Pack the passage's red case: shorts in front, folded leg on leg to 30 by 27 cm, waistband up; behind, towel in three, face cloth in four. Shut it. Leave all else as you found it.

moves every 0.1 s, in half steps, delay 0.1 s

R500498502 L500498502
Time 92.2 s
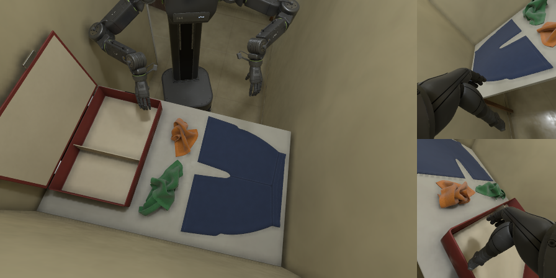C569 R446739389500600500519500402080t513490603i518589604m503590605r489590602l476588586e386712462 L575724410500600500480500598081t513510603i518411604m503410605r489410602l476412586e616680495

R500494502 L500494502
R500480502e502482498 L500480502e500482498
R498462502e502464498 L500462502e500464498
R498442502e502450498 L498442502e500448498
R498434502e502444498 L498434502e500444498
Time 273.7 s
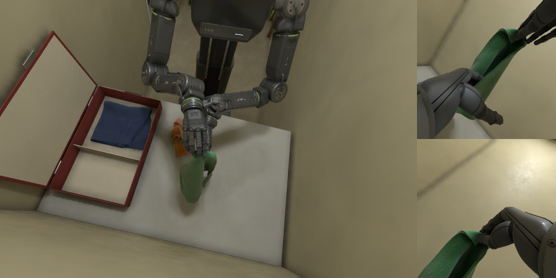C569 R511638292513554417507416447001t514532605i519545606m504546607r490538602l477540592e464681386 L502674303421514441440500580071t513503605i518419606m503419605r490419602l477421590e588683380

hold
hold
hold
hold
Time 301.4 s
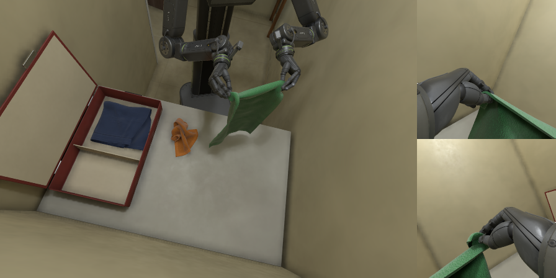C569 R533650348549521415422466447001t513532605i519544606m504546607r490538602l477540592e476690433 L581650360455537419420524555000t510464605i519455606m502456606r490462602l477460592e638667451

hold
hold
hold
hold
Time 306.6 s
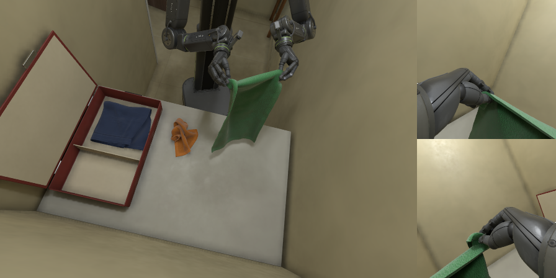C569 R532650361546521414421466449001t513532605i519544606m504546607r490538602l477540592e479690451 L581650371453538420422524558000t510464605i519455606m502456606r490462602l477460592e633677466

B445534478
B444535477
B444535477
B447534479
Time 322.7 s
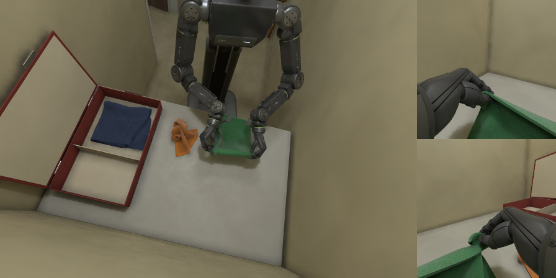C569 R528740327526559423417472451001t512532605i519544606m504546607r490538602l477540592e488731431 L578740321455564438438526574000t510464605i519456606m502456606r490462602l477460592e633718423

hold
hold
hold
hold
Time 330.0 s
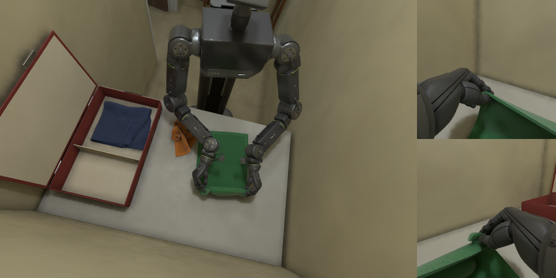C569 R521749283524559423416473453001t512532605i519544606m504546607r490538602l477540592e482732387 L571748278455564438438527574000t510464605i519456606m502456606r490462602l477460592e625721380

R501506516501512496500 L504510524
R501504516501512496500 L503508526
R501502516501512496500 L503506524e510500512
R501502516501510496500 L503506524
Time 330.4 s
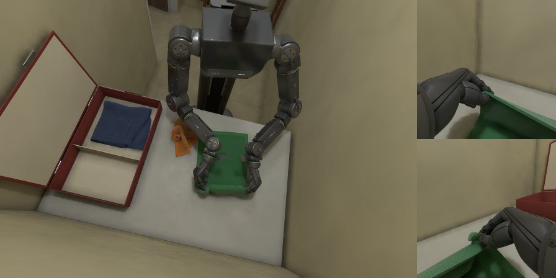C569 R521750285521558422413476458001t512532605i519544606m504546607r490538602l477540592e485733388 L572749281455564438438527574000t510464605i519456606m502456606r490462602l477460592e626722383

R501502514501510496500 L503506524
R500500512502508498500 L502504522
R500500510502508498500 L502502520
R500500508
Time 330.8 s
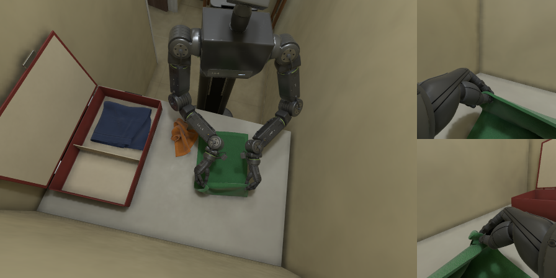C569 R521751287518559421409478464001t512532605i519544606m504546607r490538602l477540592e487734389 L573751285455564438438527573000t510464605i519456606m502456606r490462602l477460592e628723385

hold
hold
hold
B499500500
B490501500
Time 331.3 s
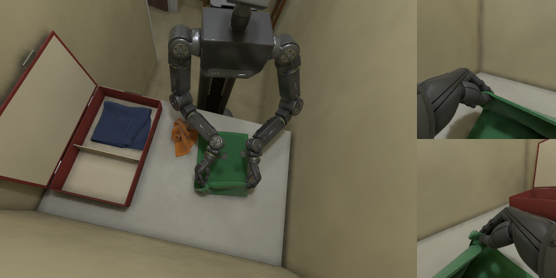C569 R521751288516559421409479466001t512532605i519544606m504546607r490538602l477540592e488734390 L573751286455564438438527573000t510464605i519456606m502456606r490462602l477460592e628723386

B475502500
B460504500
B452505500
B452505500
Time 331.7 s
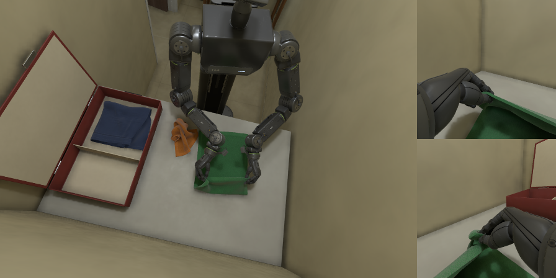C569 R522752297516559421409479465001t512532605i519544606m504546607r490538602l477540592e488734400 L573752295455565439438526574000t510464605i519456606m502456606r490462602l477460592e629723396

B460503500
B475502500
L498506490
hold
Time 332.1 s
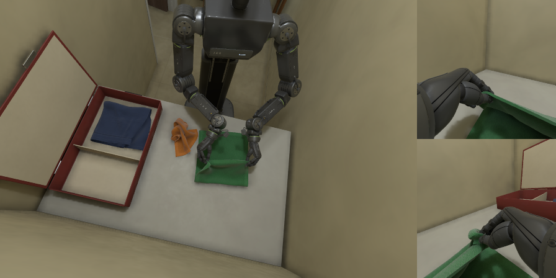C569 R523750316516558420409479466001t512532605i519544606m504546607r490538602l477540592e490734416 L575750314455564438438527573000t510464605i519456606m502456606r490462602l477460592e630723413

hold
hold
hold
hold
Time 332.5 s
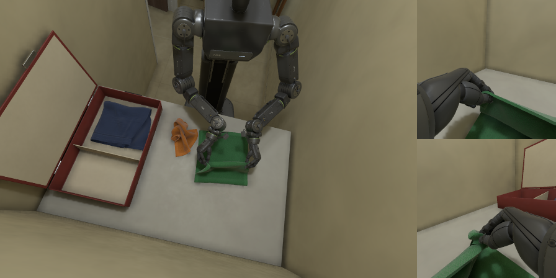C569 R523751314516559421409479465001t512532605i519544606m504546607r490538602l477540592e490734416 L574751312455564438438526574000t510464605i519456606m502456606r490462602l477460592e630723413

hold
hold
hold
hold
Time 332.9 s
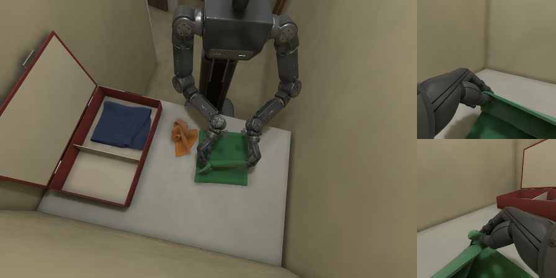C569 R523751315516559421409479466001t512532605i519544606m504546607r490538602l477540592e490734416 L574751313455564438438527574000t510464605i519456606m502456606r490462602l477460592e630723413

hold
R499502506 L499502506
R500506510 L500506510
R501510514 L501508514
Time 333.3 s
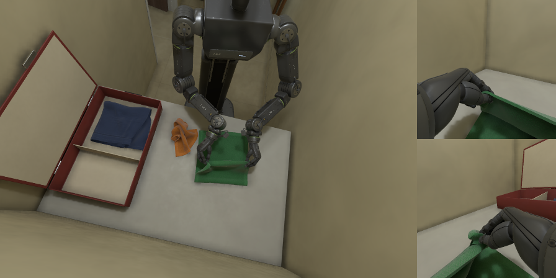C569 R523751315516559421409479466001t512532605i519544606m504546607r490538602l477540592e490734416 L574751313455564438438527573000t510464605i519456606m502456606r490462602l477460592e630723413

R499510516 L501510518
R499514518 L502514520
R499516518 L502516522
R499520518 L502518520
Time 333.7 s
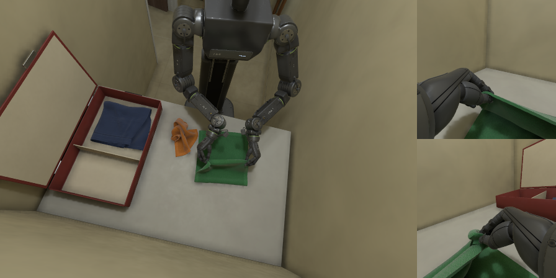C569 R523753317516559421409479465001t512532605i519544606m504546607r490538602l477540592e490734418 L575753315455564438438527573000t510464605i519456606m502456606r490462602l477460592e630724415

R499520518 L502520520
R499522518 L499520518
R499522516 L499522518
R499522515 L501522516
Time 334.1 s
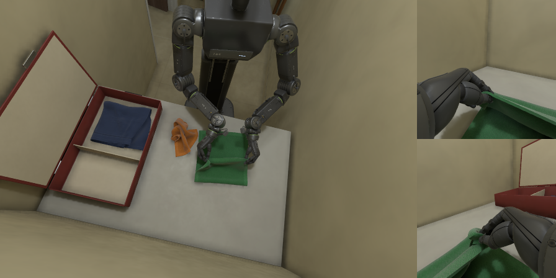C569 R523756319516559421409479466001t512532605i519544606m504546607r490538602l477540592e489735420 L575756318455564438438527574000t510464605i519456606m502456606r490462602l477460592e630725418

R500522512 L501522516
R500522512 L500520512
R500522510 L500520512
R500518508 L500520510
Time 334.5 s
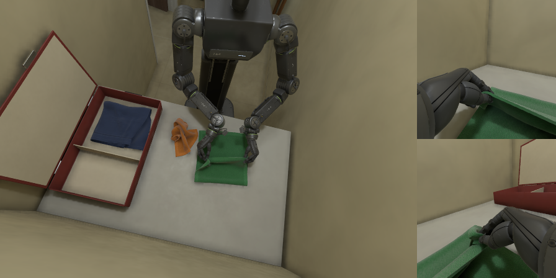C569 R524760321516559421409479466001t512532605i519544606m504546607r490538602l477540592e489735422 L575760320455564438438527574000t510464605i519456606m502456606r490462602l477460592e629726420

R499516506 L500516508e498500500
L499510504
R499506504
hold
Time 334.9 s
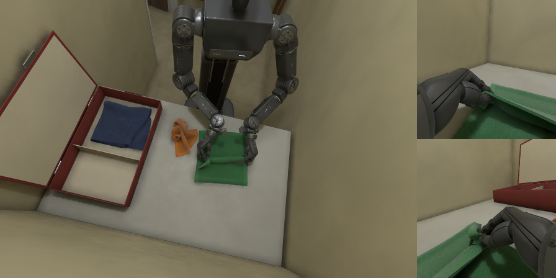C569 R524763322516559421409479466001t512532605i519544606m504546607r490538602l477540592e490735422 L575763321455564438438527573000t510464605i519456606m502456606r490462602l477460592e629726421

R498500502
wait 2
R499502504 L501504506
R498506509 L501510508
R498510511 L502514510
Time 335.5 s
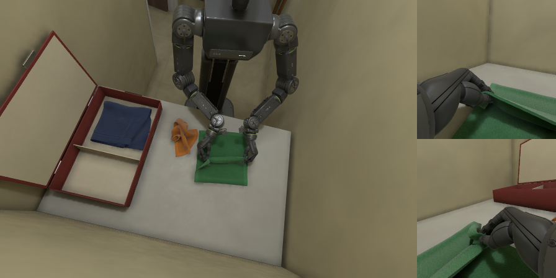C569 R524763323516559421409479466001t512532605i519544606m504546607r490538602l477540592e490735422 L575763321455564438438527574000t510464605i519456606m502456606r490462602l477460592e629726421

R498512511 L501514508
hold
hold
hold
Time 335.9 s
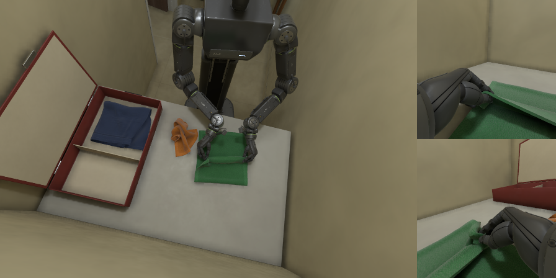C569 R524765324516559421409479466001t512532605i519544606m504546607r490538602l477540592e489735423 L575766322455564438438527574000t510464605i519456606m502456606r490462602l477460592e628726422

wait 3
Rt504530484i497481491m500490494r499504501l499503501
R496498501t502508496i499502500m499505498r498515502l497513502
R494498501t500483500i499519500m500516499r498528501l499527501
R494498501t501476500i499524499m500519499r499525500l501528499
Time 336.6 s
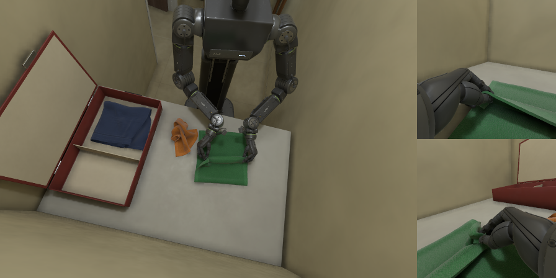C569 R524765324516559421409479466001t512532604i518545606m503547607r489540603l476541592e489735423 L575766322455564438438527574000t510464605i519456606m502456606r490462602l477460592e628727422

R494498501t500474500i499520498m501516500r501514499l503519498
R494498499t500487500m500511500r502508498
R494498499t500496500m500505500l501503499
R494496499t500501500
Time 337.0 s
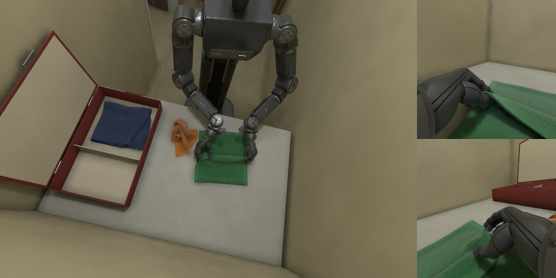C569 R523765324516559421409479466048t513508604i517569605m504567606r489567603l477571592e489735423 L576766322455564438438527574000t510464605i519456606m502456606r490462602l477460592e628726422

R492496500
R492496500t500501500
R491498498
R493498497
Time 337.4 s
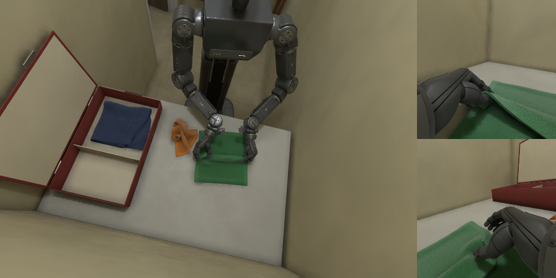C569 R522765323516559421409479466048t513509604i517570605m503570606r490570602l477572592e488735423 L575766322455564438438527574000t510464605i519456606m502456606r490462602l477460592e628726422

R494498499
R494496499
R492496500
hold
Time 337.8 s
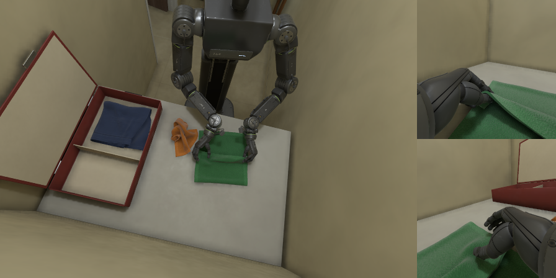C569 R521765323516559421409479466048t513509604i517570605m503570606r490570602l477572592e488735423 L575766322455564438438527574000t510464605i519456606m502456606r490462602l477460592e628726422

R494498501
R494498501
hold
hold
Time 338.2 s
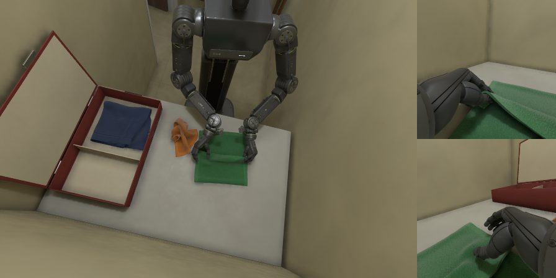C569 R520764323516559421409479466048t513509604i517570605m503570606r490570602l477572592e487735423 L575766322455564438438527574000t510464605i519456606m502456606r490462602l477460592e628726422

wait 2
L499498504t507466481i497519491m502509495r499498500l499498500
L501498504t504487493i498504497m501497498r499491501l498491501
L501496504t502513499i499485499m500484500r498478501l499477501
Lt502522500i499480499m500481500r499478500l500477500
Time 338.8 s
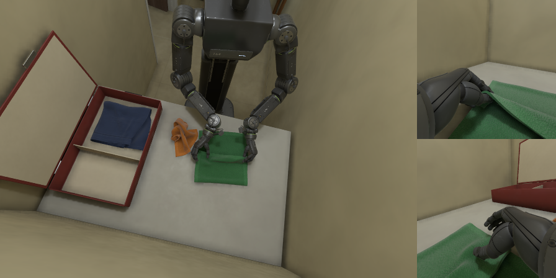C569 R519764323516559421409479466048t513509604i517570605m503570606r490570602l477572592e487735423 L575766323455564438438527574000t511464605i519455606m503455606r489459603l476457592e629726422

L503494504t502527500i499480499m500483500r501485499
Lt501516500i500489500r502492499l501492498
L503494504t500506500i500497500m500497500r501495499l501496499
L503496504
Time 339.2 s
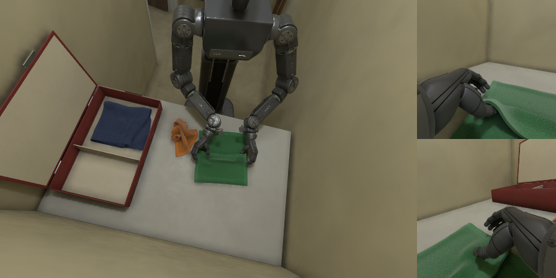C569 R519764323516559421409479466048t513509604i517570605m503570606r490570602l477572592e487735423 L576765323455564438438527574040t513487604i517434605m503434605r489437602l476434592e629726422

L503496504t500499500m500501500r500498500
L503496504
hold
L500494502
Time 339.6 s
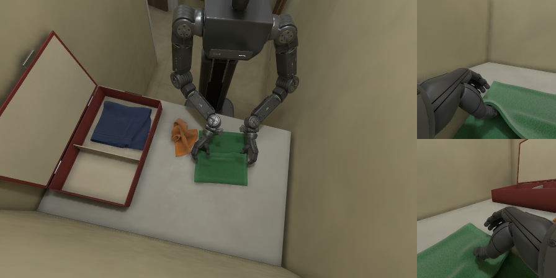C569 R519764323516559421409479466048t513509604i517570605m503570606r490570602l477572592e487735423 L576765323455564438438527574040t513487604i518434605m503434605r490434602l477432592e630726423

L500496502
hold
hold
hold
R500496502t500501500i501499500m500499499r500496500l500496500 L504498509
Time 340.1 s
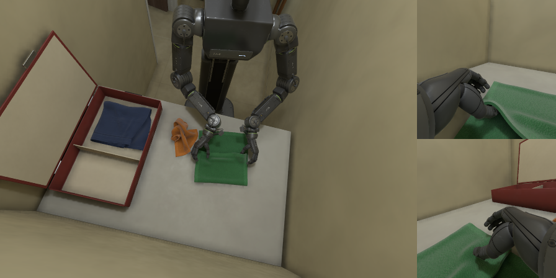C569 R519764323516559421409479466048t513509604i517570605m503570606r490570602l477572592e487735423 L577764323455564438438527574040t513487604i518434605m503435605r490434602l477432592e630726423

R500490502t500510499i500495500m500497499 L510496519
R500486502t500502500i500497500m500498500r500498500l500498500 L515494526
R498482502t500506500i500497500m500498500r500499500l500499500 L518492529
R498478500t501516497i500491499m500494499e493500495 L520490531
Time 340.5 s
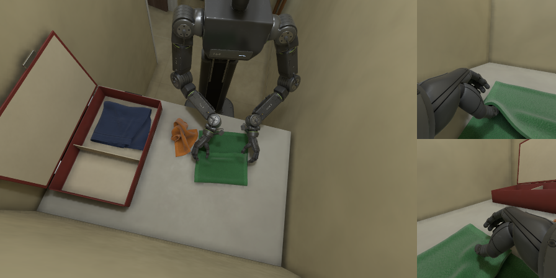C569 R520763323516559421409479465041t513514604i517567605m503567605r490567602l477568592e487735424 L578764326455564438438527573040t513487604i518434605m503435605r490434602l477432592e632725424

R498474500t500503500i500498500m500499500 L520488531
R500472500t500495501i500501501m500500501 L517486527
R500470502i500504501 L512482522
R499470504 L509478515e521488502
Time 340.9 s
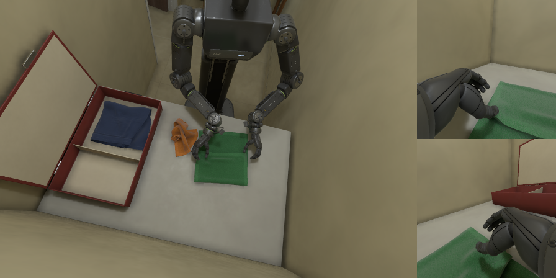C569 R520759322516559421409479466035t513517604i517564605m503566605r490566602l477568592e486735423 L582762330455564438438527574040t513487604i518434605m503435605r490434602l477432592e636724428

R495466507t500498500 L503474507
R494466511 L500468502
R491464516 L498462500
R488464521 L498456500
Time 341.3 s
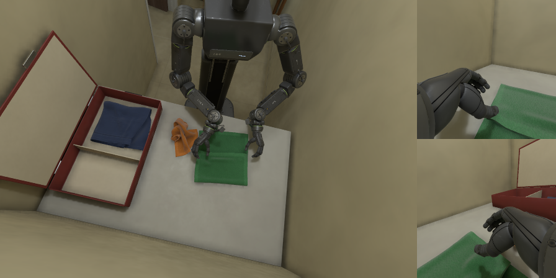C569 R519754324516559421409479465039t513513605i517565606m503566606r490566602l477568592e485735424 L583758331455564438438527574040t513487604i518434605m503435605r490434602l477432592e639722429

R486466525 L498452500
R486466525 L498452500
R486468525 L498452498
R486470525 L498454498
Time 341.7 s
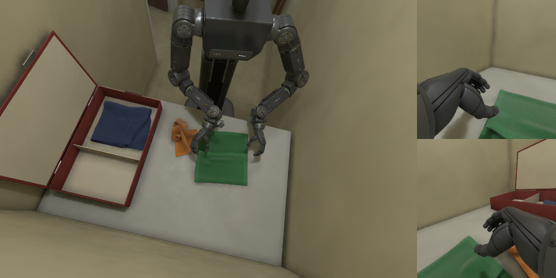C569 R517748327516559421409479465039t513513605i517565606m503566606r490566602l477568592e483735427 L582751331455564438438526574040t513487604i518434605m503435605r490434602l477432592e641721428

R488474523 L498460498e512486486
R491482516 L498472498
Re502500512
hold
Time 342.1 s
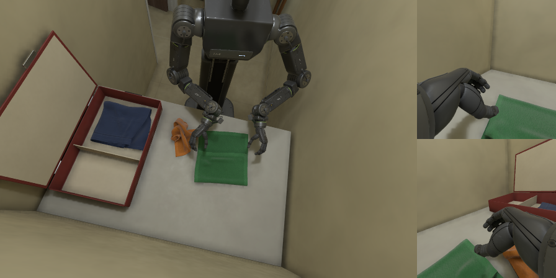C569 R516745330516559421409479465039t513513605i517565606m503566606r490566602l477568592e481735430 L582745331455564438438527573040t513487604i518434605m503435605r490434602l477432592e643719426

hold
hold
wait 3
L500500498501500496500
L500504490504500489500e488508492
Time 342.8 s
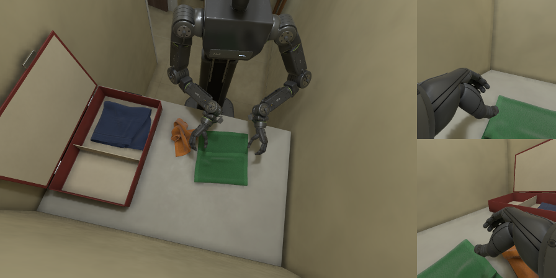C569 R515745330516559421409479466039t513513605i517565606m503566606r490566602l477568592e482735431 L582745331455564438438527574040t513487604i518434605m503435605r490434602l477432592e643718426

L501508475508500478500e474516482
L502512459514502467500e460522473
L500516447522504455500e445526459
L495522440529510448500e431528450
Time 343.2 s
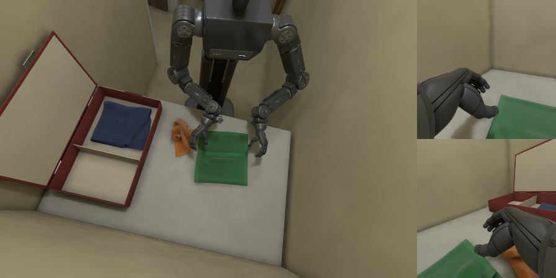C569 R516745330516559421409479466039t513513605i517565606m503566606r490566602l477568592e482736431 L583746328460569440440529574040t513487604i518434605m503435605r490434602l477432592e640720424

L485524442536518444500e420528442
L473522446542528443500e413524439
L460518453547538448500e408518436
L448514463546546455500e409512438
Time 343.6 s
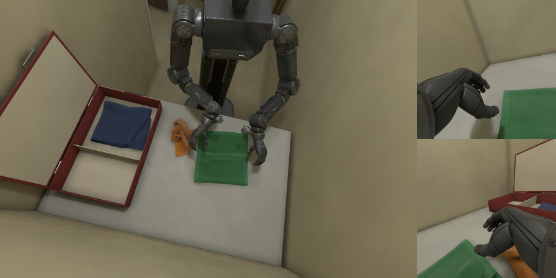C569 R515745330516559421408479466039t513513605i517565606m503566606r490566602l477568592e482735431 L582751318481589458456531584040t513487604i518434605m503435605r490434602l477432592e628725415

L442508472542552462500e414506443
L442504483535552471500e424500451
L447500490528546478500e438496461
L458498496520536486500e456496472
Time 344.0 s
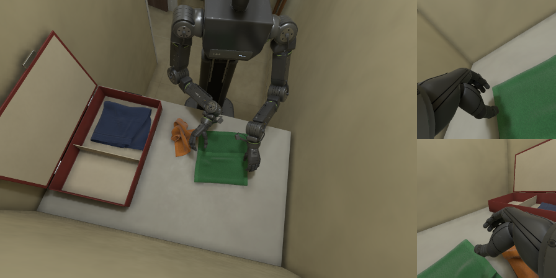C569 R515745330516559421408479466039t513513605i517565606m503566606r490566602l477568592e482736431 L575753313494598481482518597040t513487604i518434605m503435605r490434602l477432592e614726406

L475496499511522492500e472496483
L488496500e486498490
hold
L498498502500502500500
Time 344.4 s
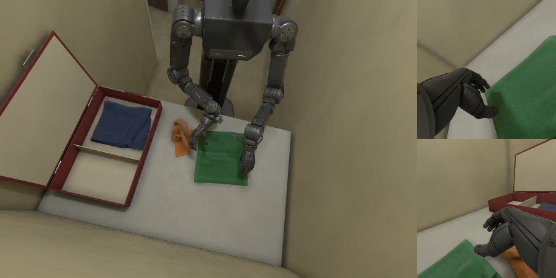C569 R515745330516559421408479466039t513513605i517565606m503566606r490566602l477568592e482735431 L569753313500600493502507600040t513487604i518434605m503435605r490434602l477432592e608726403

hold
hold
hold
R502502498505496503500
R506510489514488510500
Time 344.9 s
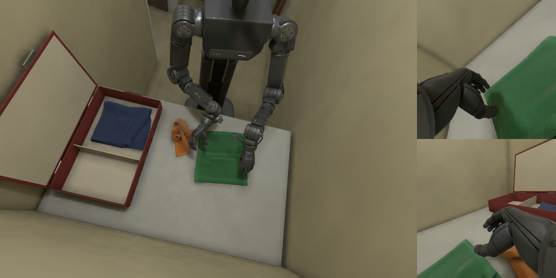C569 R515745330516559421409479465039t513513605i517565606m503566606r490566602l477568592e482735431 L568753313500600493503507600040t513487604i518434605m503435605r490434602l477432592e608726402

R514522475526476521500
R521532461541462533500e482490436
R526538452553446545500
R525536448561432552500
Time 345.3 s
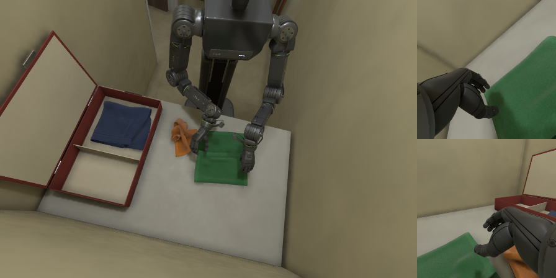C569 R518749326518573434417475450039t513513605i517565606m503566606r490566602l477568592e481735426 L568753313500600493503507600040t513487604i518434605m503435605r490434602l477432592e608726402

R523530449564422557500
R517518452559414556500
R510504457553414553500e469454400
R505494464545418544500e471454414
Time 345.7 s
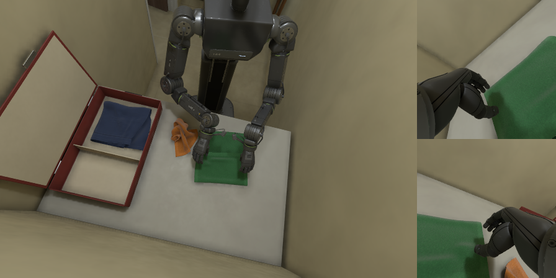C569 R521755319512595470455479414039t513513605i517565606m503566606r490566602l477568592e476730410 L568753313500600493503507600040t513487604i518434605m503435605r490434602l477432592e608726403

R501486473535430534500e479460431
R499484482525448524500
R498488490513468514500
hold
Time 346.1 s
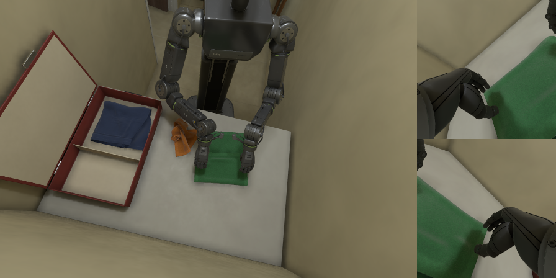C569 R521754315501600492492492401039t513513605i517565606m503566606r490566602l477568592e471724398 L568753313500600493503507600040t513487604i518434605m503435605r490434602l477432592e608726403

hold
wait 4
R502498502
hold
hold
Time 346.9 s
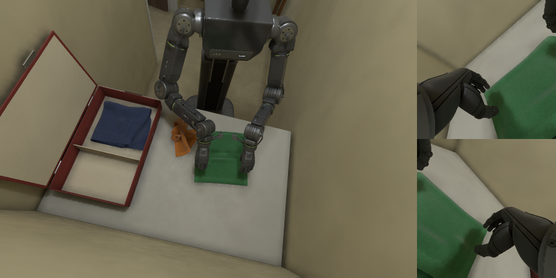C569 R521753314500600493497493400039t513513605i517565606m503566606r490566602l477568592e471723397 L568753313500600493503507600040t513487604i518434605m503435605r490434602l477432592e608726403

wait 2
R500506502502500500500t500503500i500498500m500498500r500497500l500498500 L500506502502500500500t500498500i500501500m500501500r500502500l500503500
R500514502t500508499i500495499m500497499 L500514502t500491499i500504499m500503499e509494492
R500524500504500499500t500503500i500498500m500499500l500498500 L500524500504500499500t500497500i500501500m500501500r500502500l500502500e512492490
R500528500504500499500t500499500m500499500 L502528500t500491499i500505500m500503500e514490489
